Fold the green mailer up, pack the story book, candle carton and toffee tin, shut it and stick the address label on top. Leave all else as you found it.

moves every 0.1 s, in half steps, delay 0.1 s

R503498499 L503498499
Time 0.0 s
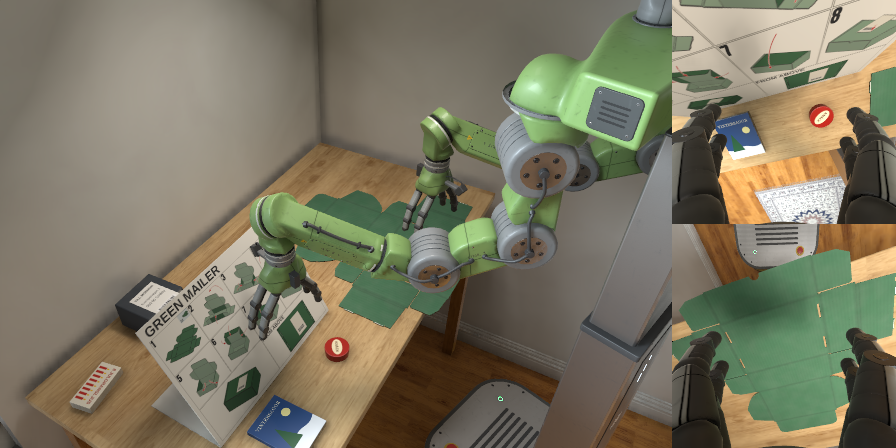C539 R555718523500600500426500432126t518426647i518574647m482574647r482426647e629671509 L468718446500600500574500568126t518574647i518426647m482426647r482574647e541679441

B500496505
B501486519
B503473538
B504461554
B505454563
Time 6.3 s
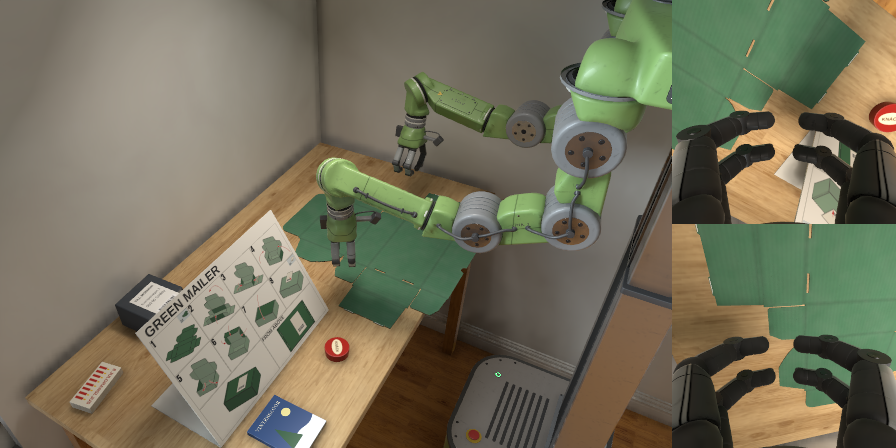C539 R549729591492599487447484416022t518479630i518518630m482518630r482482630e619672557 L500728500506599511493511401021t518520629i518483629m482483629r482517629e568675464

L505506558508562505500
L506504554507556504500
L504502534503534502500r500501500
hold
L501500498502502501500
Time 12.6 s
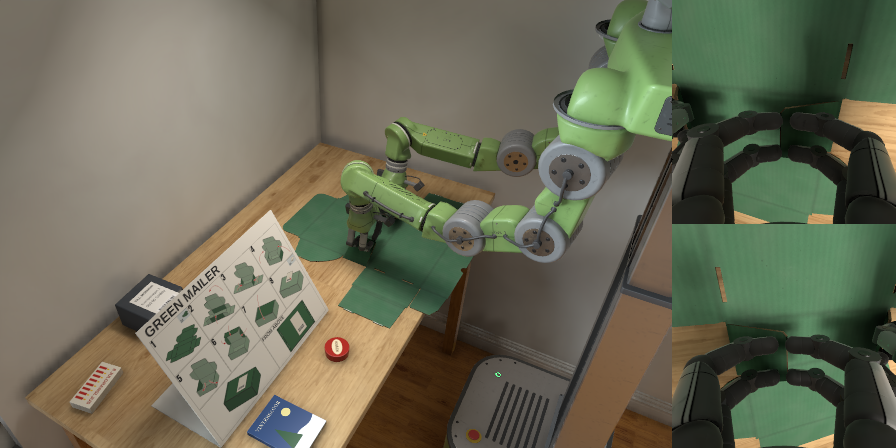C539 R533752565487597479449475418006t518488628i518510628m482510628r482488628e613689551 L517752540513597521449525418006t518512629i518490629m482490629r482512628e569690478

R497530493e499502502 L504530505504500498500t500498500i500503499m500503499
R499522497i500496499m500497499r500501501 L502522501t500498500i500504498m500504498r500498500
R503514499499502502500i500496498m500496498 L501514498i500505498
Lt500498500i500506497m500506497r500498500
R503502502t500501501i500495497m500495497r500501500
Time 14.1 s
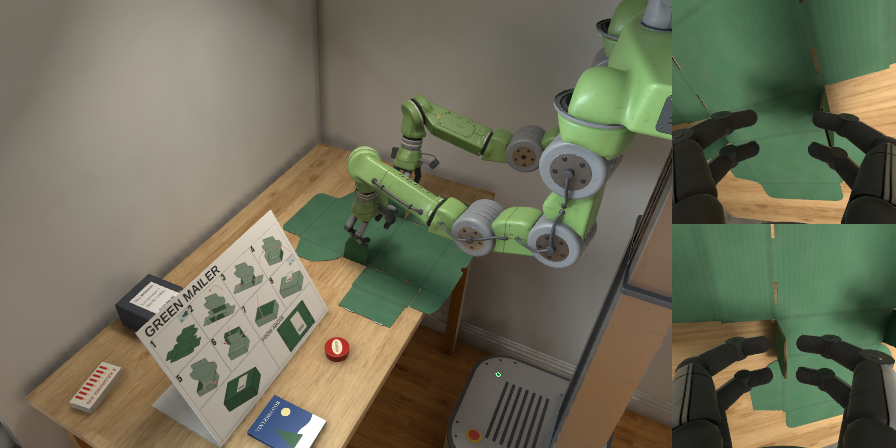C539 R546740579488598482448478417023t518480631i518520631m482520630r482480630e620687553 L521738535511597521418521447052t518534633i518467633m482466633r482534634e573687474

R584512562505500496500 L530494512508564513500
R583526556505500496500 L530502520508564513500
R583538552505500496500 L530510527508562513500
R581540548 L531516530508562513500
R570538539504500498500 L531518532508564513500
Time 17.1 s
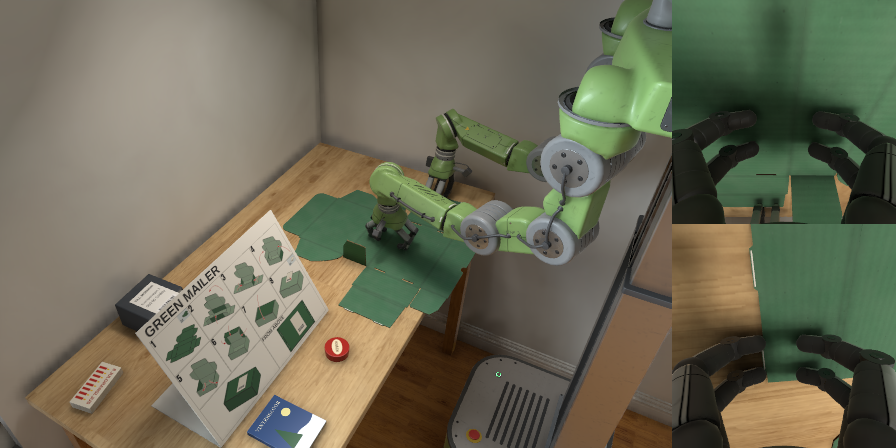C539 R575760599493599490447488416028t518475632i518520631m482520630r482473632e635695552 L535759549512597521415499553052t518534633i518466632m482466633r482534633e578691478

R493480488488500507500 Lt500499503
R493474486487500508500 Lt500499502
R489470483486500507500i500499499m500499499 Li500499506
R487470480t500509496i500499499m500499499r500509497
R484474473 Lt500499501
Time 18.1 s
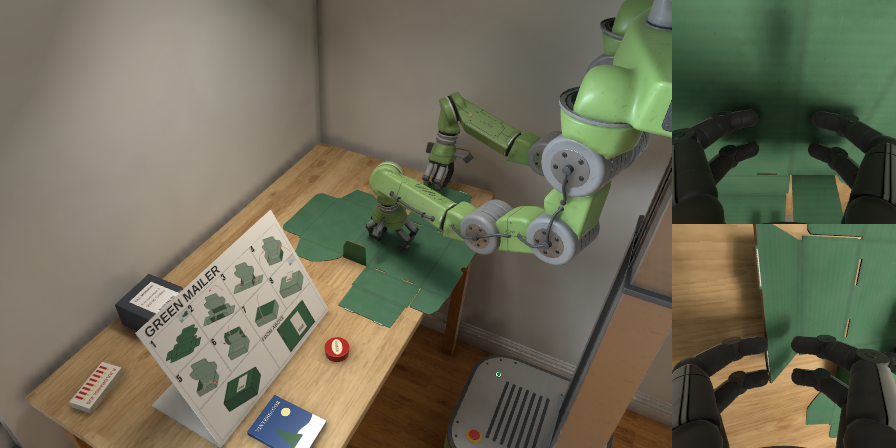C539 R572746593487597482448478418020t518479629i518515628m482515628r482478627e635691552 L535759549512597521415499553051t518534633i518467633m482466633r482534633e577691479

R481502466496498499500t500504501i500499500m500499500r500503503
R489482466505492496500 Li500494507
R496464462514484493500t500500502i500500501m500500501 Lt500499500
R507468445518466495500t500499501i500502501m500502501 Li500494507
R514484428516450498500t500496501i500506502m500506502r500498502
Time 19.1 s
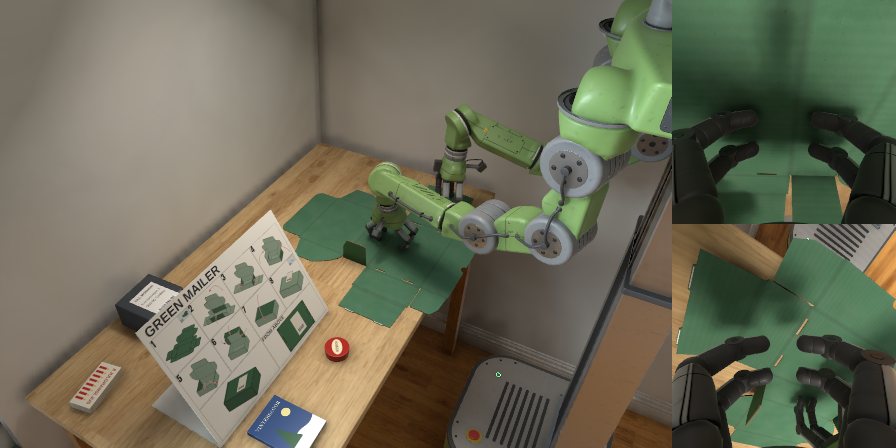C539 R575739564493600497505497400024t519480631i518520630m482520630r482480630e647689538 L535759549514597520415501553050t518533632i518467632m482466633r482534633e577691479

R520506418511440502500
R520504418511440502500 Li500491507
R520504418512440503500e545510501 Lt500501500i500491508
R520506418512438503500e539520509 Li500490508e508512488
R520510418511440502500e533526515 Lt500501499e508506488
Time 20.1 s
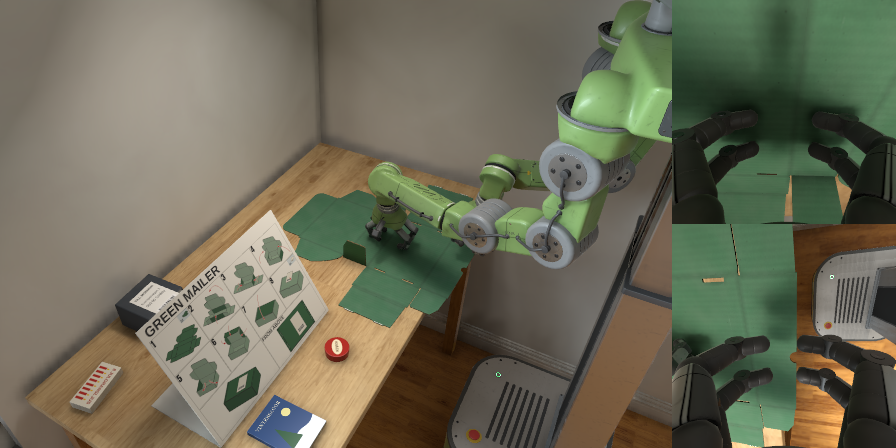C539 R585748527487599509583516447024t519480631i518520630m482520630r482480630e667694539 L535759549514597520415501553051t518533632i518467632m482466633r482534633e577690479

Lt500501502i500488508
R499502502500500500500 Li500488508
hold
Lt500502502i500488508
hold
Li500487507
R496502502 L506532494t500503502
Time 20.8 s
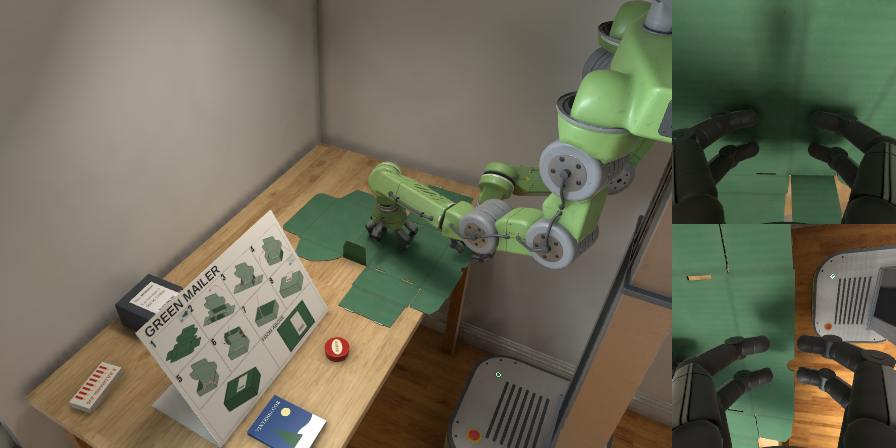C539 R585752527487599509583516447024t519480631i518520630m482520630r482480630e667696539 L535759549513597521415500553050t518533633i518467633m482466633r482534633e577690479

R493502503
Li500487507
Lt500504502
hold
Li500486507
R499508502498500499500
R499522502498500496500
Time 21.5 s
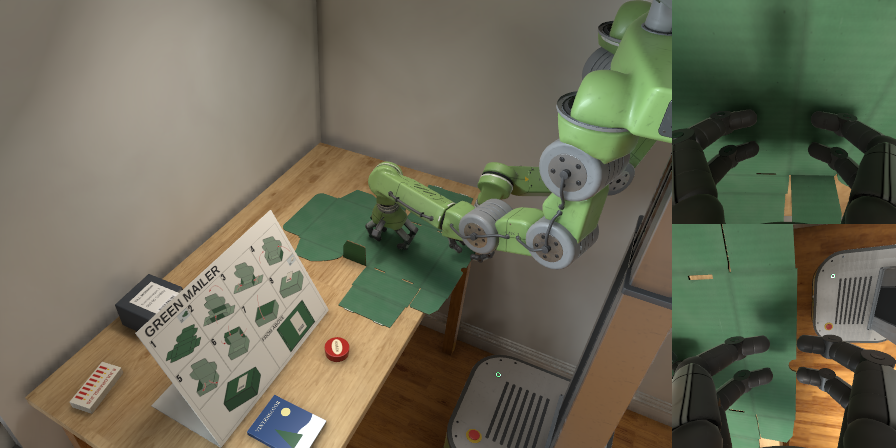C539 R584752527487599509583516447024t519480631i518520630m482520630r482480630e667696539 L535759549513597521415500553050t518533633i518467633m482466633r482534633e577690479

R499532502498500496500 Lt500504501
R499532502498500496500
R499530502 Lt500504501
R499532502 Li500486507
R496528502 Lt500503501
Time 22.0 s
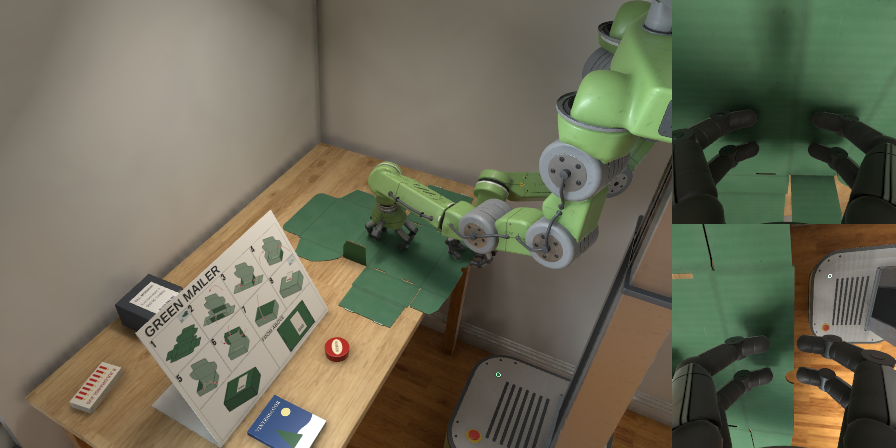C539 R584759527489599507584513447024t519480631i518520630m482520630r482480630e666698538 L535759549513597521415500553052t518534632i518466633m482466633r482534633e577690479

R488516507
R483508511 Lt500502500i500485507
R481506511r500498502
R483506511 Lt500501500
R486506510t500497503i500497500m500497500r500497503
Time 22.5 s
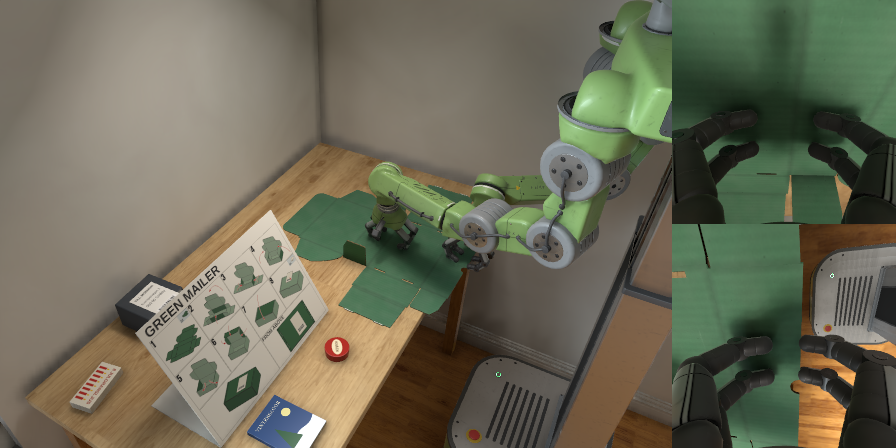C539 R583762528489599507584513447024t518482629i518523631m482523631r482482629e664699538 L535759549513597521415500553053t518535632i518467632m482466633r482534633e577690479

R488504507502500504500t500496503i500495500m500495500r500496503 Lt500499500
R491498506508500513500i500493499m500493499
R492490505515500521500t500496503m500492499r500496503 Li500483507
R495484504517500525500i500491498m500491498 Lt500499500
R493480503515498524500t500501499i500491498m500491498r500501499 Lt500498500
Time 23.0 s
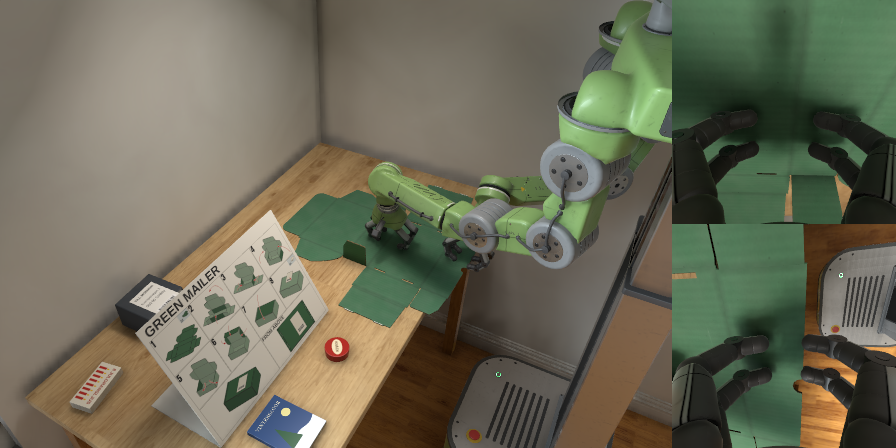C539 R582761528482598512582521448030t519478632i518524632m482525632r482479632e668699539 L535759549513597521415500553053t518535632i518467632m482466633r482534633e577690479

R493476503513498520500t500502498i500490497m500490497
R491472503509500515500m500490497
R487470506505500510500i500491496
R482468510i500491496m500491496 Lt500500501i500483507
R477466514m500491496 Lt500501501
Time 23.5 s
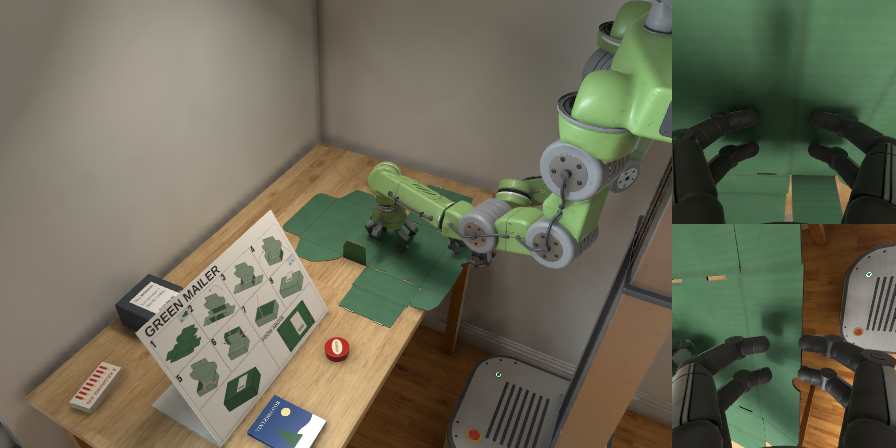C539 R582755528468592520578538451026t518480630i518522632m482522632r482479631e674698544 L535759549513597521415500553051t518533632i518467632m482466633r482534633e577690479

R471466515500500500500
R466470519i500492497 Lt500501501
R463474521498500496500
R459480523496500495500 Lt500501501
R480486523492500495500t500495500i500502501m500501501r500495500 Li500482506
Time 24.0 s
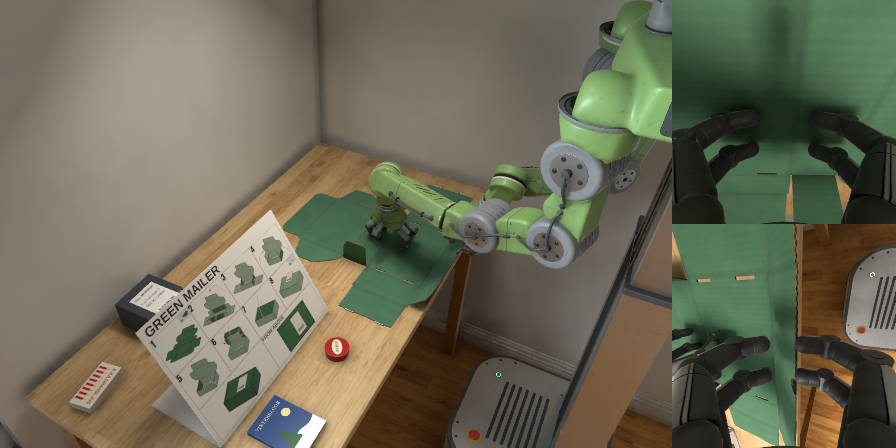C539 R578747531468593519579537451021t518480630i518517628m482517628r482479631e670697541 L535759549513597521415500553051t518534633i518467632m482466633r482534633e577690479

R525492524485500497500t500492500i500508502m500508502r500493499 Lt500501502
R559508519483500504500i500511503m500511502r500493500 Lt500502502i500482506
R564536508490502508500i500510502m500509501
R545558501496502509500 Lt500504502
R516564501m500503501
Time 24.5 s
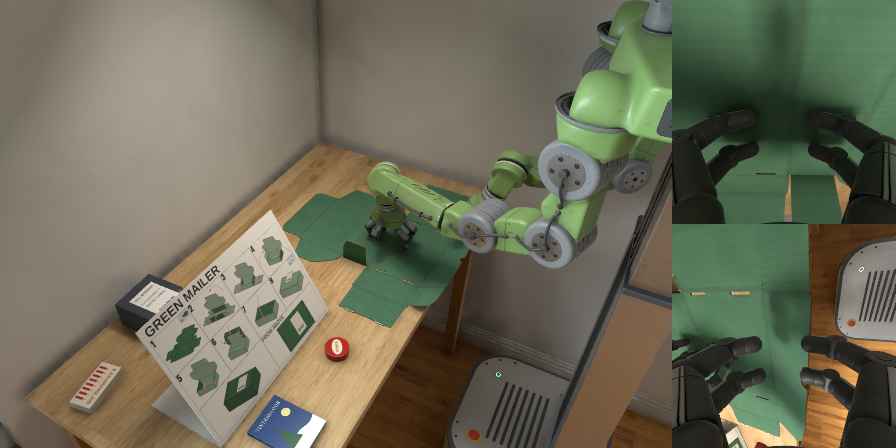C539 R585748535468594510579532447037t518472630i518525630m482525630r482473631e680695539 L535759550513597521415500553051t518532633i518465632m482466633r482534633e577690479

R498550503i500501500 Lt500505502i500484507
R492526502
R497508501
hold
hold
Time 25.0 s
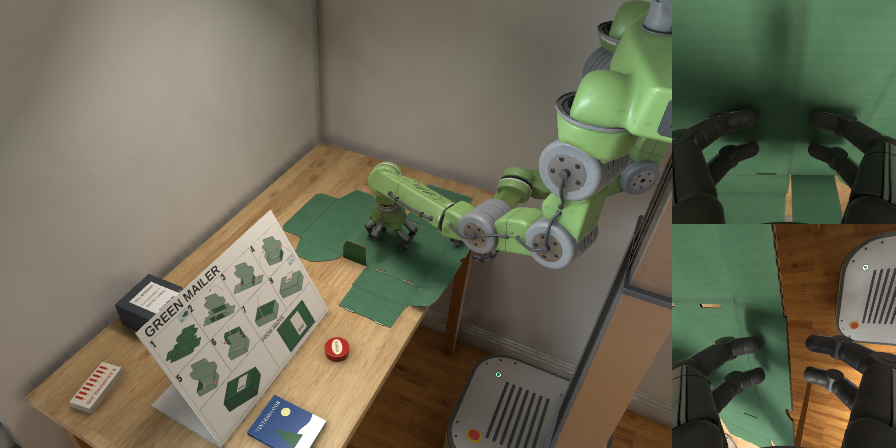C539 R586758535466594510578534447040t518472630i518528630m482528631r482472631e684697540 L535759549513597521415500553051t518533633i518466632m482466633r482534633e577690479

hold
R495492504 Lt500505501
R490486508500498500500
R477486516e484516487 Le507512490
R467488521t500503500i500498500m500498500r500502500 Lt500503501
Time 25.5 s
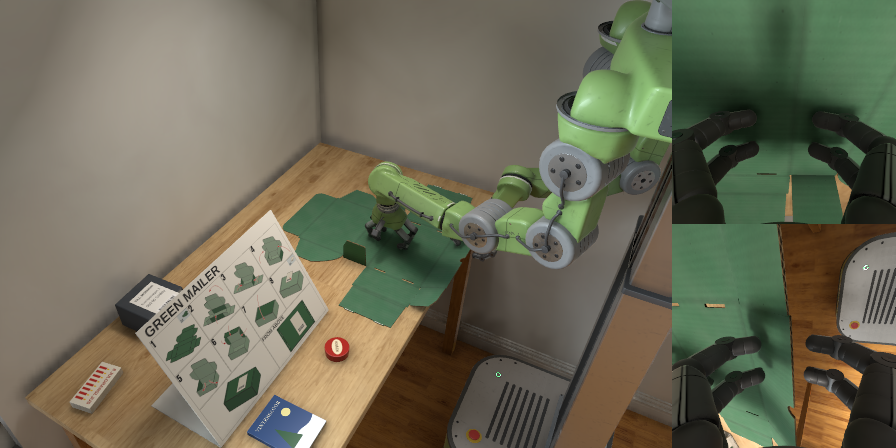C539 R586756536466593509578534447040t518472630i518528630m482528631r482472631e683696539 L535759549513597521415500553053t518534632i518466632m482466633r482534633e577690479

R458472525498500496500i500496499m500496499r500504499 Li500484507
R455454525497500493500t500506498i500491497m500491497r500509497 Lt500502501
R453452529495500492500t500509496i500485494m500483493r500515493 Lt500501501
R450464529495500492500t500509496i500485493m500482492r500514493
R446478532495498492500t500509497i500485492m500482491r500513494
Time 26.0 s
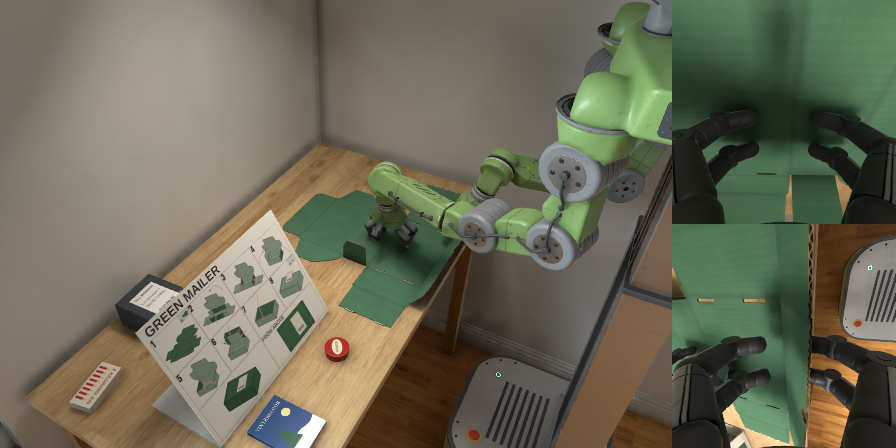C539 R577749542469595507579530447027t518478629i518522629m482523630r482481628e672699535 L535759549513597521415500553053t518535632i518466632m482466633r482534633e577690479

R446492532497498493500t500506498i500488494m500487493r500509497 Lt500500501
R448506533497500493500t500509498i500487496m500487495r500510498
R453514529497500493500t500494505i500509508m500511508r500488508
R459518526i500512509m500516510r500486508 Lt500499500
R467522521t500491505i500513508m500514508r500486506
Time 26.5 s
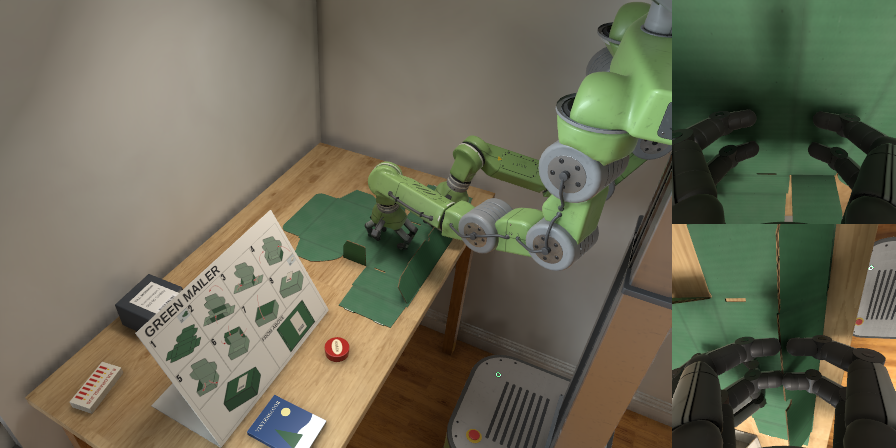C539 R565747549475597504581523446006t518489626i518511626m482507624r482491626e655700535 L535759549513597521415500553053t518535632i518466632m482466633r482534633e577690479

R477526514t500497501i500510505m500505502r500495501
R483526511i500508505r500501499 Li500485507
R490524505
Rm500498500
Ri500503507 Lt500499500
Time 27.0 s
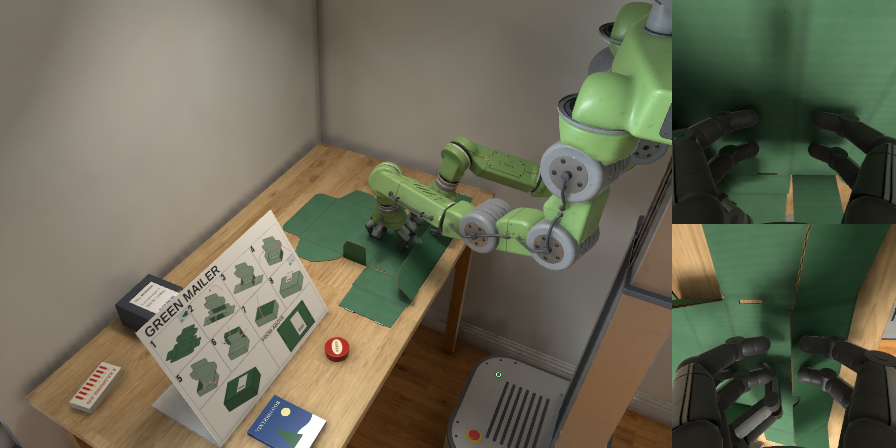C539 R560750552475597504581523446025t519480630i518522628m482521631r482480631e649701536 L535759549513597521415500553051t518534632i518467632m482466633r482534633e577690479

Rm500497500
Ri500503508
Ri500503508m500496500 Li500482507
Ri500503508
Ri500502508m500499500
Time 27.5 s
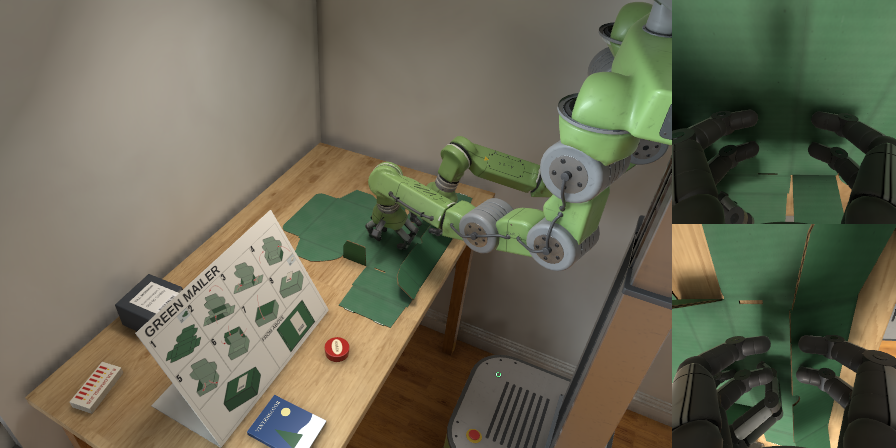C539 R560750552476597504581523446025t519480630i518521629m482519631r482481631e649701536 L535759549513597521415500553050t518533632i518467632m482466633r482534633e577690479

R496518502
Rm500501500
Ri500502508
Lt500501501i500481507
Ri500502507
Li500481506
Ri500501507 Lt500501501
hold
Lt500502501i500480506
Lt500502502
hold
Lt500503502
hold
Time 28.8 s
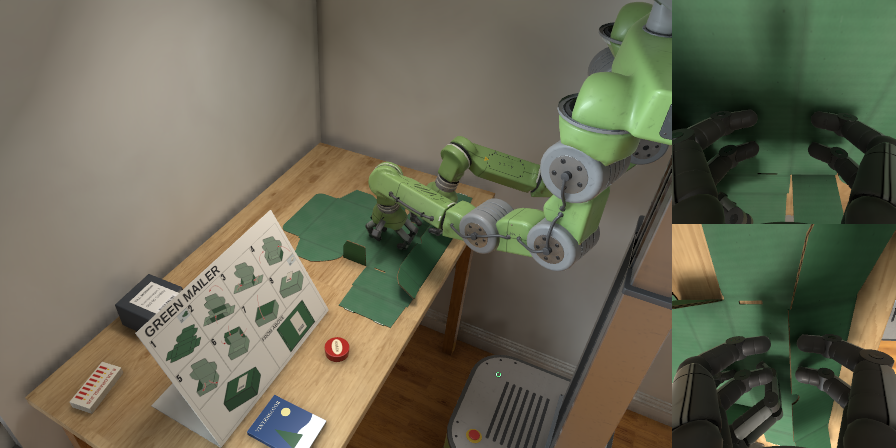C539 R560750552476597504581523446024t519481630i518520631m482519631r482481631e649701536 L535759549513597521415499553050t518533633i518467632m482466633r482534633e577690479

hold
Ri500501506 Lt500504502
hold
hold
hold
Lt500504501
Li500480506
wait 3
Lt500502500
hold
hold
Ri500501505 Lt500501500
Lt499500500
hold
R496516502 Lt500499500i500479506
R509504494i500500506
R524490485i500501506 L507526493t501495498i500493502m500503497r500497497
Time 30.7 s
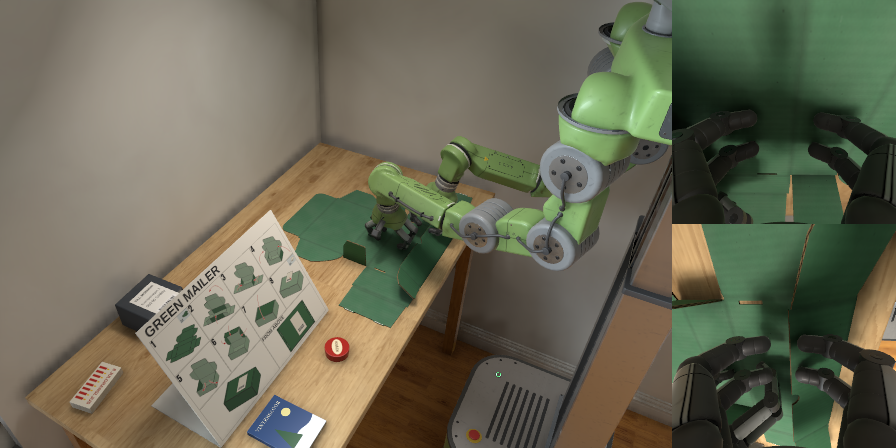C539 R560750552476597504581523446024t519481630i518520630m482519631r482481631e649701536 L535759549513597521415500553053t518535632i518466632m482466633r482534633e577690479

R541482474499498504500i500503505 L507496493t500490498i500507500m500508497r500492497
R552480467501500506500t500498500i500506503m500502500r500498500 L507456493t500488499i500513499m500512498r500488498
R554488464503500507500t500497500i500506500m500503500r500497500 L503414495503498502500i500512499m500511499r500489499
R550496468505500508500i500505498m500503500 L503396495t500494500i500507499m500505500r500495500
R532502480i500502497 L505430496t500501500i500501499m500501500r500499500
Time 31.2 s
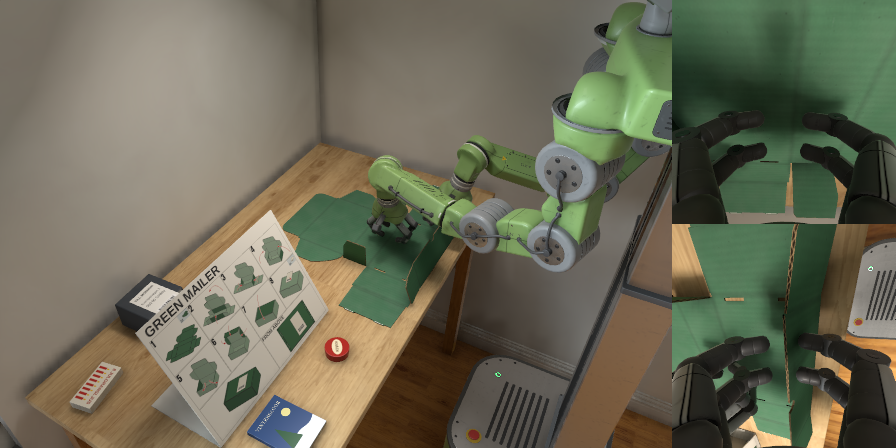C539 R569746547473596505581526447028t519479630i518523636m482521631r482479631e661700534 L535751549513597521415500553032t518523630i518476631m482477630r482523631e578688477

R513502492i500499496 Lt500496498i500508496m500507497r500492497
Ri500498497 Lt500502500i500502500m500502500r500498500
Lt500501500i500502500m500502500r500498500
Lt500495498i500509497m500509497r500491496
L502498497t500498501i500499501m500498501r500502501
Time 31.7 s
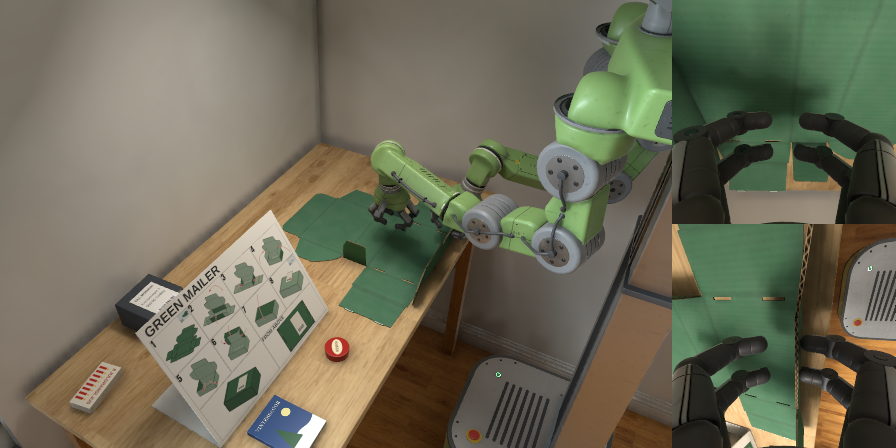C539 R573746544471595506580528447029t519477630i518523631m482523631r482478631e667700534 L536742549513597522415500553025t518522630i518481630m482482630r482518630e579686477

R505500496
R506500494
hold
hold
R503496499498502499500i500499500m500499500r500501500 L503496495
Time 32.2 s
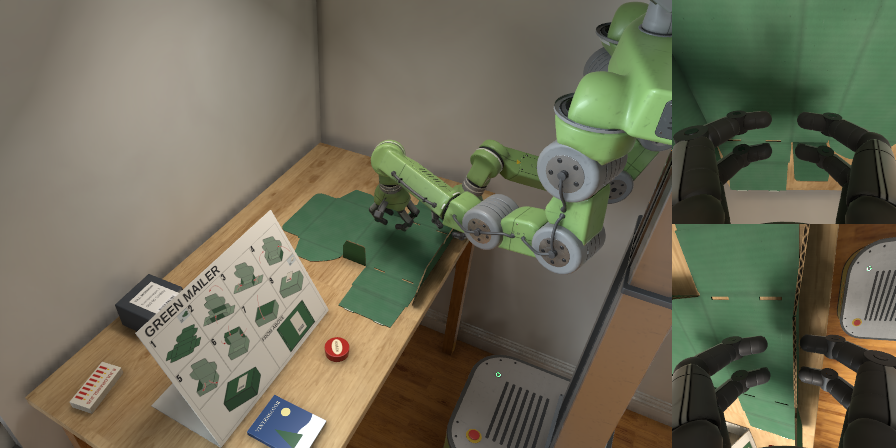C539 R573746544471595506580528447029t519478630i518523631m482523631r482478631e667700534 L536742548513597522415500553024t518520631i518480631m482480630r482520631e579686477

R513474494493504488500t500505500i500495500m500495500r500505500 L525478473493500503500
R524452489486508477500 L547460447488500507500
R529452492486526474500i500495500m500495500r500505500 L566466428485500509500
R531470501490546475500t500503500i500495500m500496500r500504500 L574486419483500511500
R532484509493558478500i500497500 L576502416481500511500
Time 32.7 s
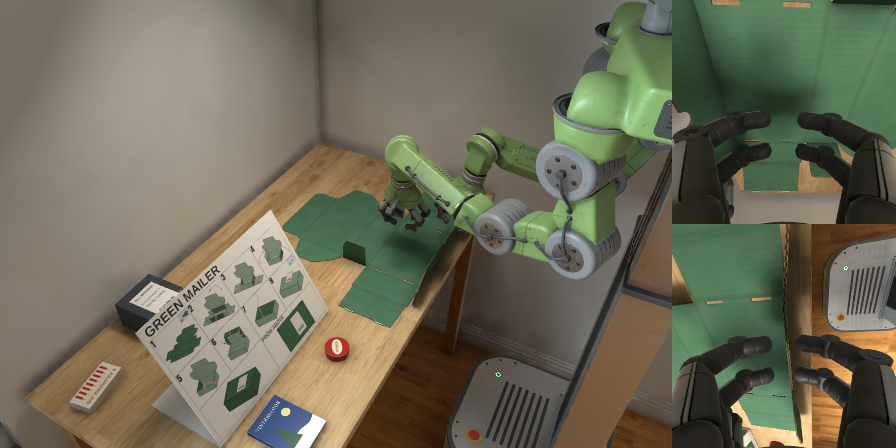C539 R577739543483598501578514439020t519482630i518518631m482518631r482482631e662696534 L543736540509598516415499552024t518520631i518480631m482480630r482520631e586685470

R531490515495560482500t500498500i500499499m500499499 L575504418482500510500e557506434
R532498521497562486500t500501498i500495497m500494497r500506497 L567504427483500508500e548506441
R534504525500562493500t500501500i500499500m500499500r500501500e501494498 L555504441486500507500e536506452
R541512529501562498500t500502499i500497499m500497499r500503498 L534504462491500503500
R544516531503562502500t500501501i500502501m500502501r500497501
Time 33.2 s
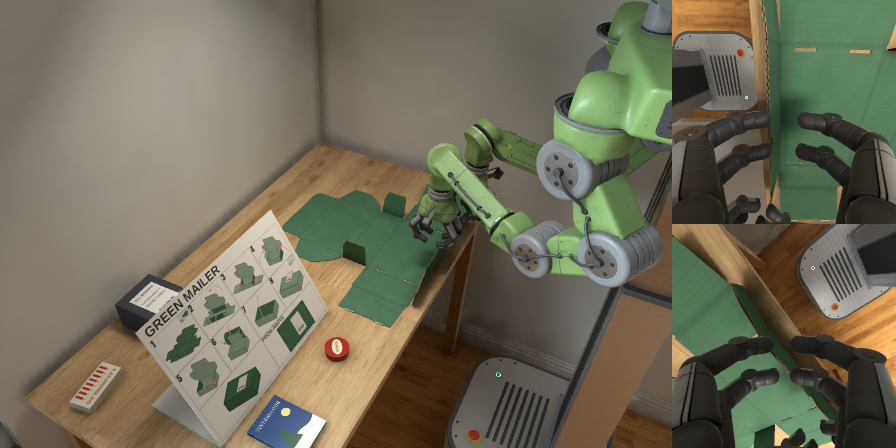C539 R586737547497600502537503407013t519484629i518513629m482513629r482488629e661694534 L560737520500600502415499552024t518520631i518480631m482480630r482520631e600687454

R544516536506562506500r500498501
R543518537507562504500i500502501m500502501
R544518536507562504500
R542518534506562506500
R542516534506560506500
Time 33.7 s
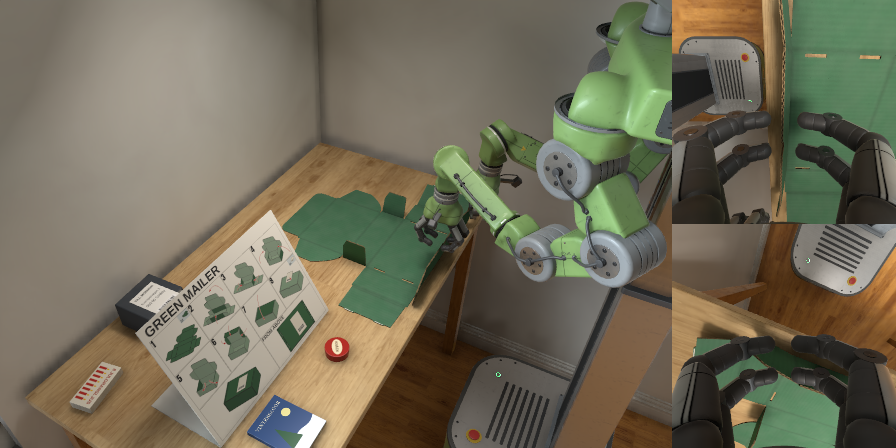C539 R597741556496600507482506402014t519485630i518515630m482515630r482486631e671698530 L562737518500600500415500552024t518520631i518480631m482480630r482520631e601687453

R537514531507554504500
R524510518505534503500
hold
R502500501
hold
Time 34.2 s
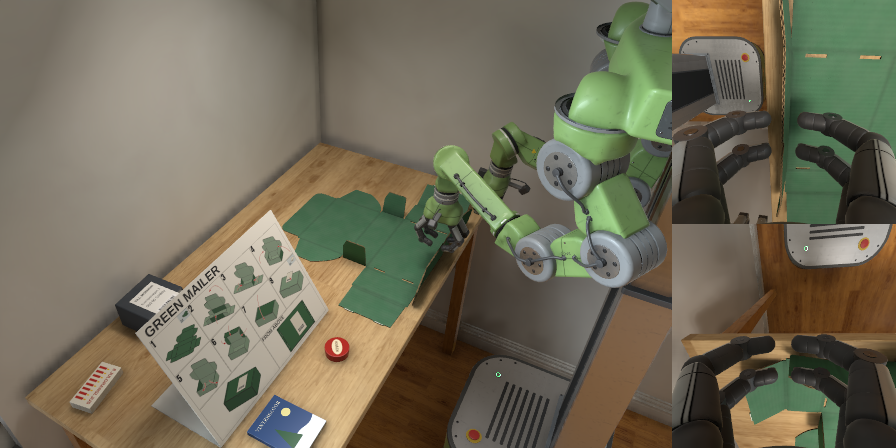C539 R604744562495599513447508415014t519485630i518515630m482515630r482486631e676699525 L562737518500600500415500552024t518520631i518480631m482480630r482520631e601687453

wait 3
R498498499
hold
R500500500
hold
hold
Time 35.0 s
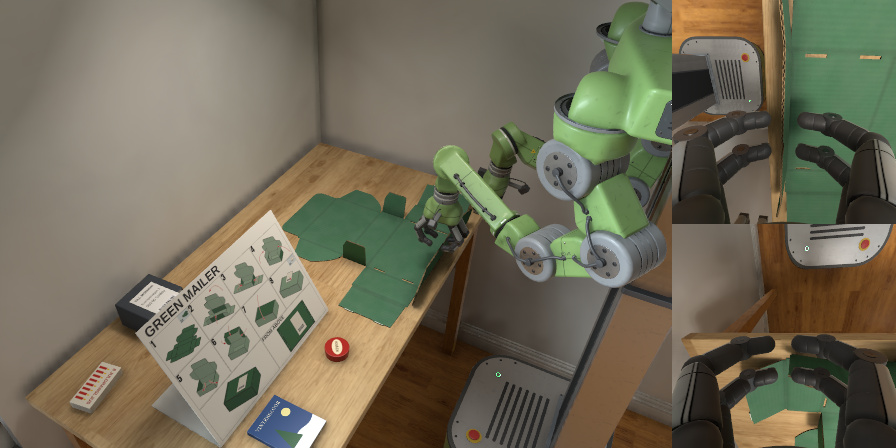C539 R604744563495599513448508415014t519485630i518515630m482515630r482486631e676699525 L562737518500600500415500552024t518520631i518480631m482480630r482520631e601687453

R500516500 L503520499
R500532500 L502542501
R500538500 L500552500
R500532500 L500546500500500500500t500497500i500503500m500503500r500497500
R500520500 L501528498t500495500i500505500m500505500r500495500
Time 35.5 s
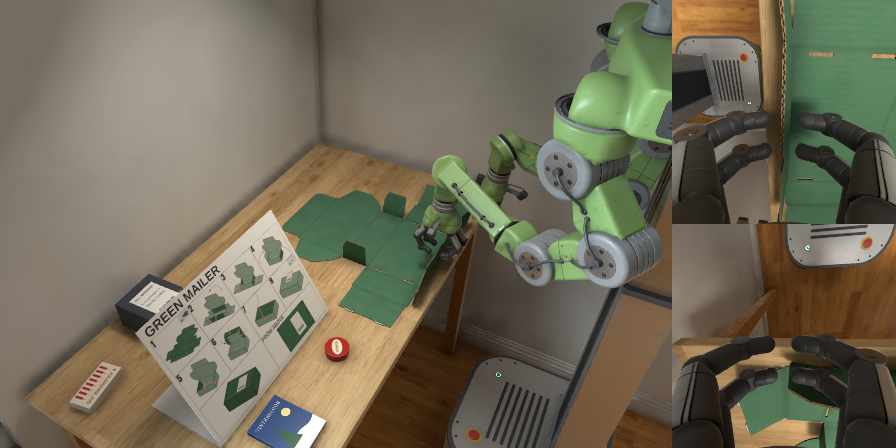C539 R604750563495599513448508415014t519485630i518515630m482515630r482486631e676701525 L562745518500600500415500552024t518520631i518480631m482480630r482520631e601690453

R500508500 L500510500i500505500r500495500
Lt500497500i500505500m500505500r500495500
Lt500497500i500505500m500505500r500495500
Li500505500m500505500r500495500
Lt500497500i500505500m500505500r500495500
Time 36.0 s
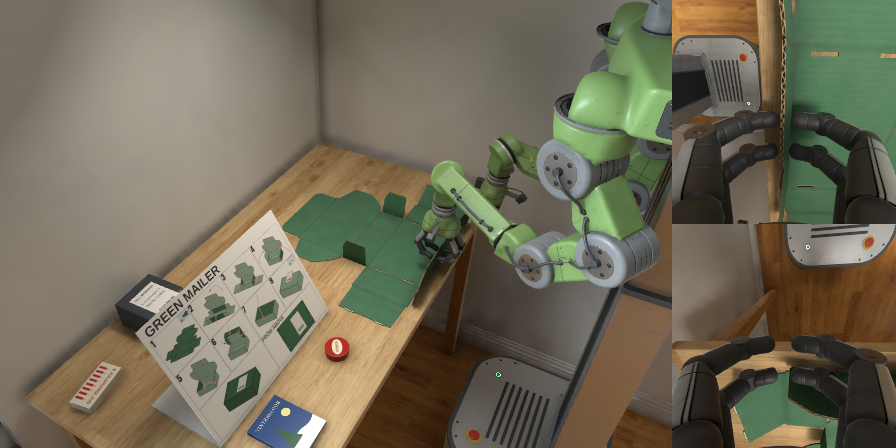C539 R604752563495599513448508415014t519485630i518515630m482515630r482486631e676702525 L562748519500600500415500552010t518513631i518487631m482487631r482513631e601691453

Lt500496500i500505500m500505500r500495500
Lt500496500i500505500m500505500r500495500
Lt500496500i500505500m500505500r500495500
L501500498t500496500i500500499m500500499r500500499
R495500504 L501504498t500498498i500505497m500505497r500495497
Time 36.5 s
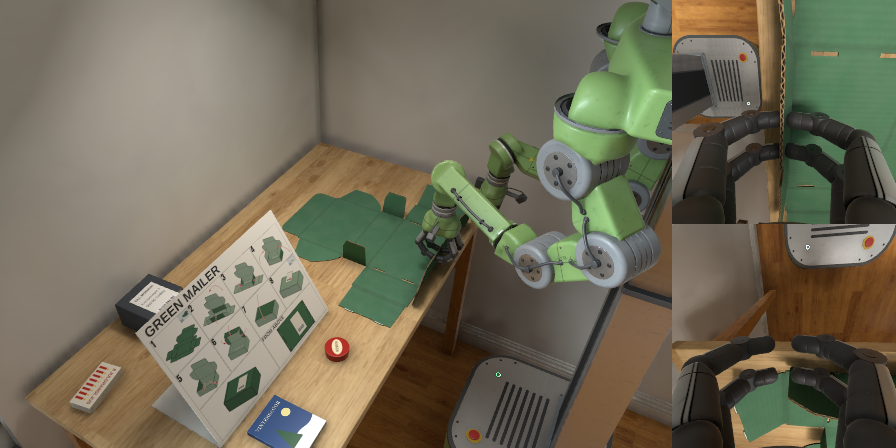C539 R604752563495599513448508415014t519485630i518515630m482515630r482486631e676702525 L562748519500600500415500552000t518509631i518492632m482492631r482508632e601691452

R489502510 L501510498t500493494i500514490m500513491r500486490
R479500522499500497500 L500512500t500488490i500522484m500521485r500479485
R469496533496500495500 L501514498t500487490i500523483m500522484r500477484
R464498536486502496500 Li500522484
R461500534475502498500 L504514498t500488491
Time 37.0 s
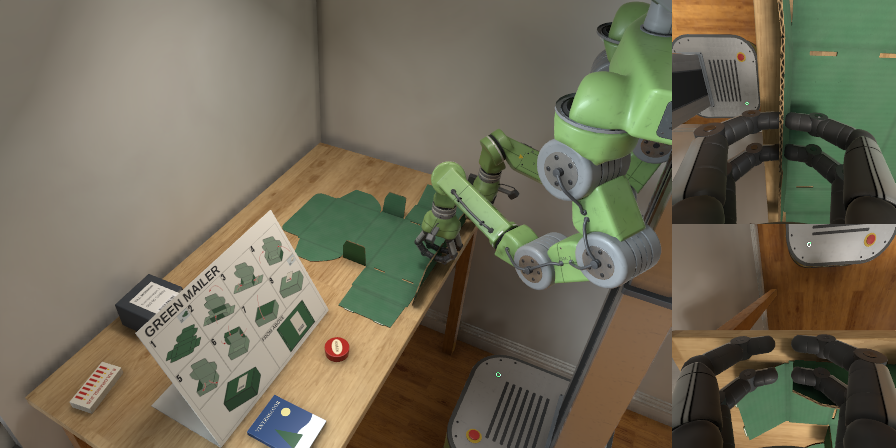C539 R599752568497599511448508415014t519485630i518515630m482515631r482486631e670703527 L562748519499600501415499552000t518507629i518493630m482493630r482508630e601692452

R451502528471500505500 Lm500521485r500478485
R436502518471500512500
R423504500470500516500
R419506485471500515500
R438506471476500508500
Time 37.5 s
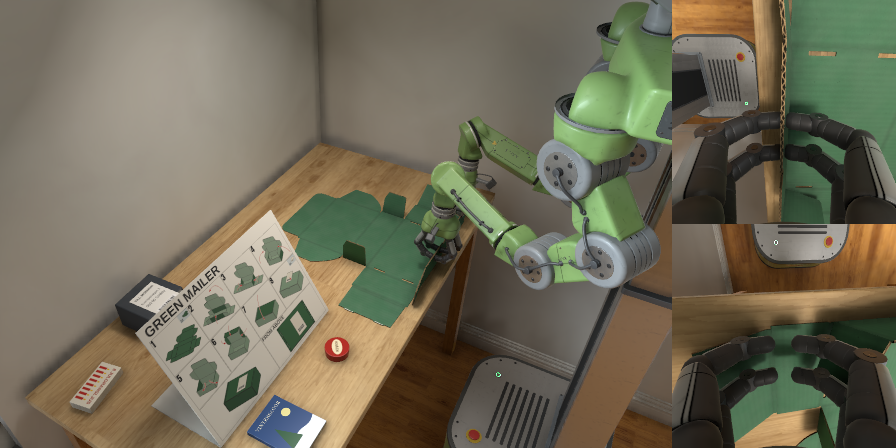C539 R583753571490598485449482416014t519485630i518515630m482515630r482486631e652705535 L561748519499600501415498552000t518507629i518493630m482493629r482508630e601692452

R462504466483498501500
R478502464497498493500
R480496465511498486500
R487496465516500482500
R494496465515500484500
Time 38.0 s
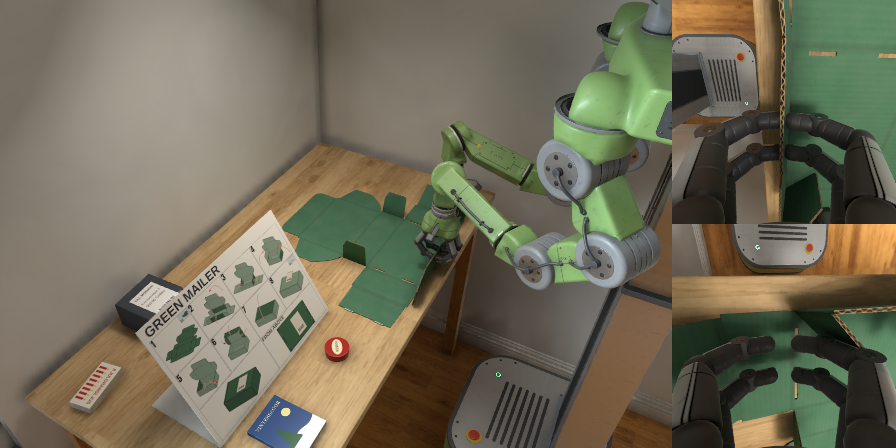C539 R574753562495598480449481416014t519485630i518515630m482515630r482486631e645705539 L561748519499600501415499552000t518507629i518493630m482493629r482508629e601692452

R501496472511500486500
R503496481508498491500
R504498491
R502500497501500498500
hold
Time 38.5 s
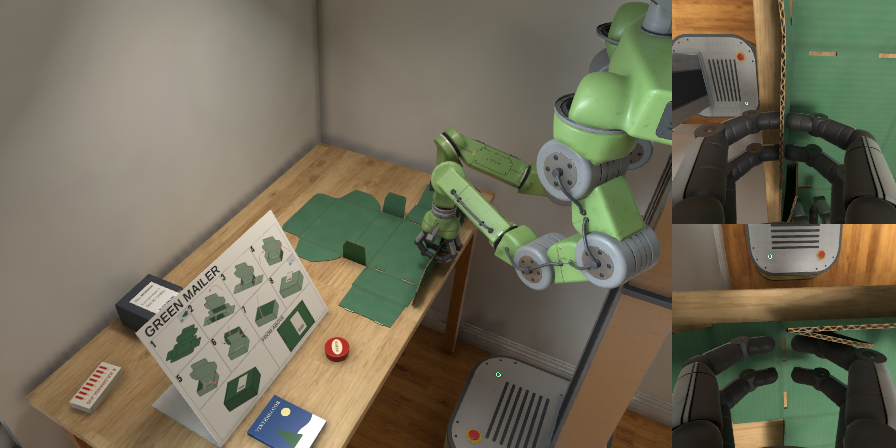C539 R575753557504599488448492415014t519485630i518515630m482515630r482486631e643704539 L561748519499600501415498552000t518507629i518493630m482493629r482508629e601692452

R500500500i500501501
hold
R501500503499500502500
R498502513496500507500
R499502528490500512500i500501500 L505512496
R505504539482502520500e512502503 L505504496
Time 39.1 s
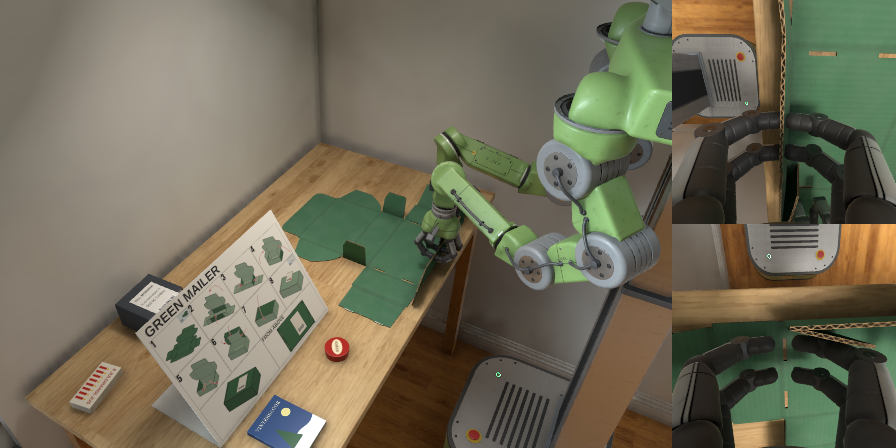C539 R574753558502599487448490415015t519485630i518515631m482515630r482486631e643704539 L562748519499600501415498552000t518507629i518493630m482493629r482508629e601692452

R513504542481502521500 L505498496t500490494i500517489m500517489r500483490
R520502539491502518500 L504496498t500497498i500507497m500506497r500493497
R523494534503502509500t500497500i500503499m500503500r500497500 Lt500501500i500499500m500500501r500500499
R519472536511500502500t500495500i500504499m500505500r500494500 Lm500499500r500501500
R507448540514500493500t500496500i500504500r500495500 Lt500502499i500498499m500498499r500502499
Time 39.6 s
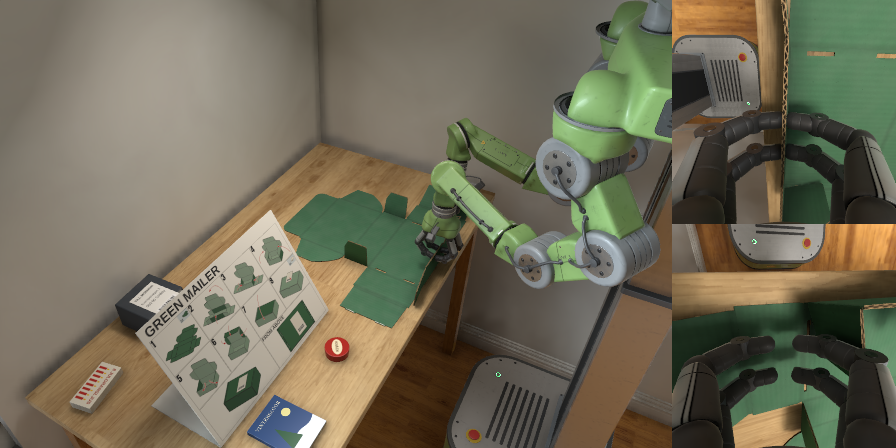C539 R577754568488597477449474418016t519484630i518516631m482515631r482485631e647705539 L562748519500600500415500552000t518508630i518493630m482493630r482508630e601691452

R469434537523500484500 Lt500502499i500498499m500498499r500502499
R429434528527500477500 L500494500t500506500i500493500m500493500r500506500
R400450521519498471500 L498464499500498500500t500510502i500489501m500489501r500510501
R390468519505498470500 L493436500498494499500t500508501
R394484517494500472500 L476438504494478498500
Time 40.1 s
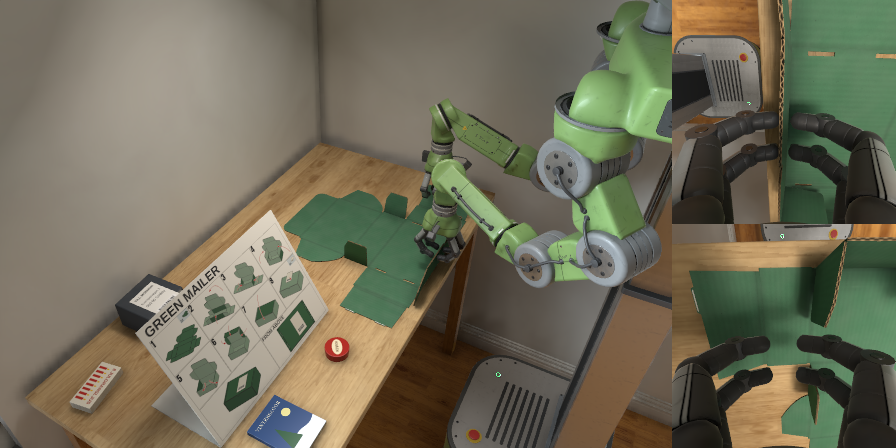C539 R567740577502600493447496415024t519480630i518520631m482520631r482480631e631696546 L562745519500600500415500552013t518515630i518486630m482486630r482514630e601690452

R402492515488500475500e367422554 L459458504488462497500e485488523
R412498514485500479500e376418551 L449476505485454497500e461482553
R424498515486500481500e387418546 L445486507483450496500e456480557
R439500510488500485500e404426538 L442494508483448496500e451480557
R465498503e443452522 L439496506483444496500
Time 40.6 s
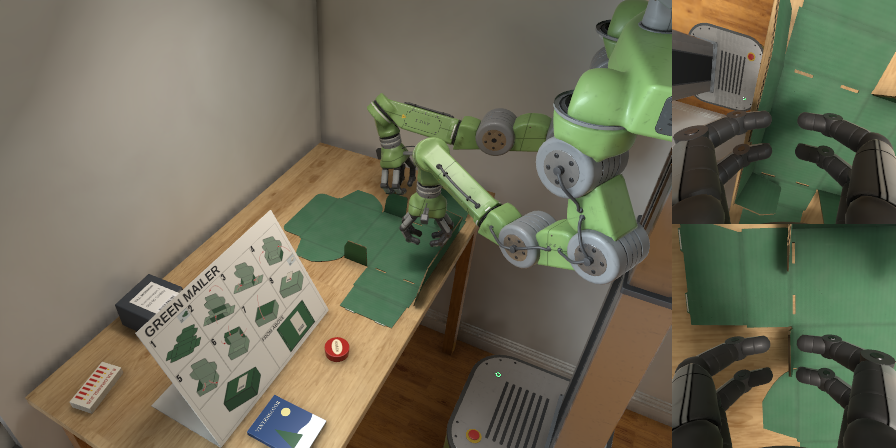C539 R543738581526595484448500415024t519480630i518520631m482520631r482480631e597676560 L552735520504600491403506523024t518520630i518480631m482480631r482520631e593685463

R488496500498502499500e481482507 L435496505483440496500
L435494505482438498500e434470555
Re499502502 L435496505482438498500e430460552
R503500499e499504502 L432494506482438498500e427454550
Re500506500 L432498506483438496500e422464547
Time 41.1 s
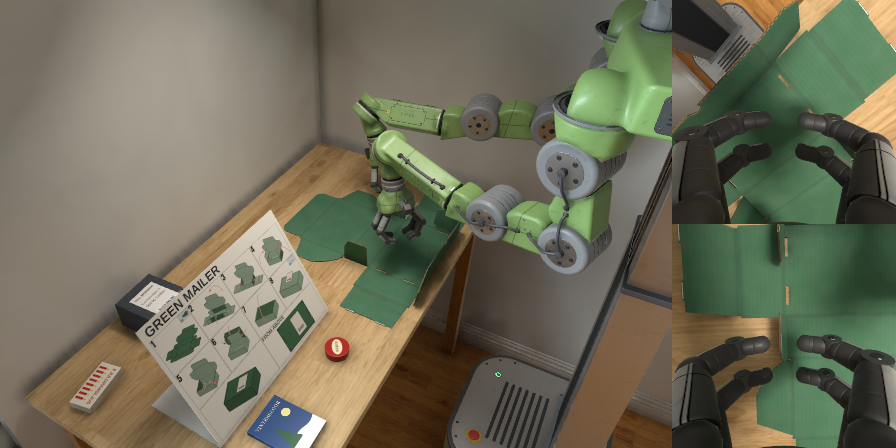C539 R538737582529594482447500415024t519480630i518520631m482520631r482480631e590669562 L535734521515597480405509469024t518520630i518480631m482480631r482520631e578677477

L431496507483438496500
L432494506482438498500
L435494505484440499500
L443494503487448498500
L466494502493470500500
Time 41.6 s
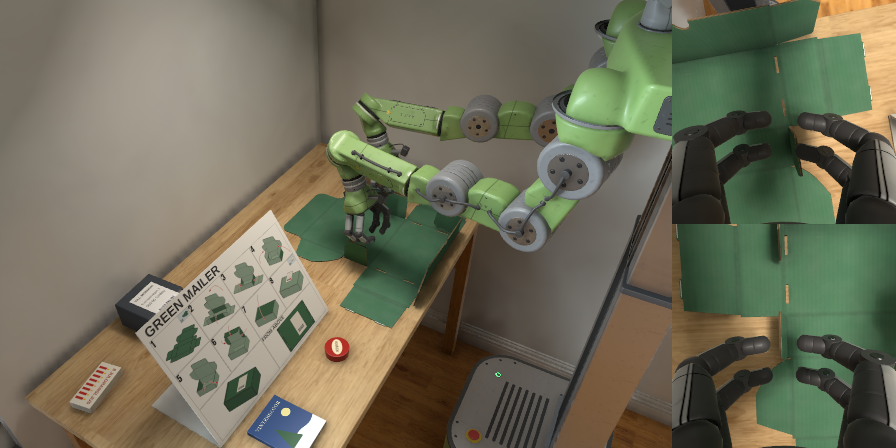C539 R538738582529594482447500415024t519480630i518520631m482520631r482480631e590670562 L518734523531592477437503423024t518520630i518480631m482480631r482520631e558670487

hold
hold
hold
L504498498500500500500
hold
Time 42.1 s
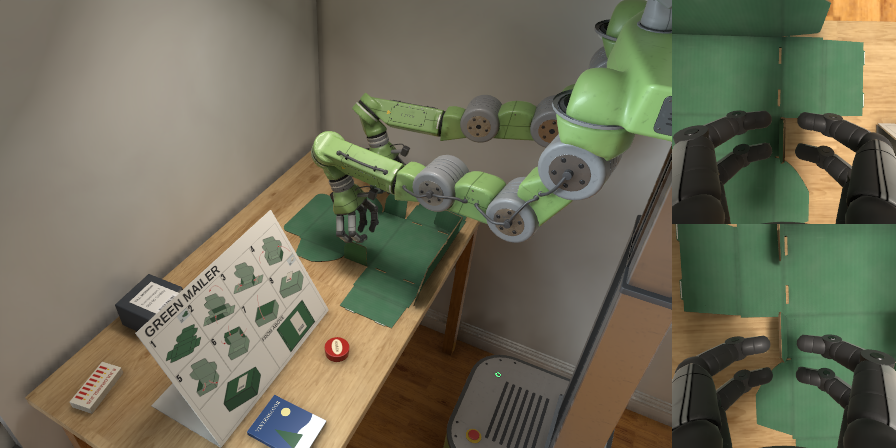C539 R538738582529594482447500415024t519480630i518520631m482520631r482480631e590670562 L513733523534591479447500415024t518520630i518480631m482480631r482520631e553668489

R503498499
hold
L503498499
hold
hold
R507502497
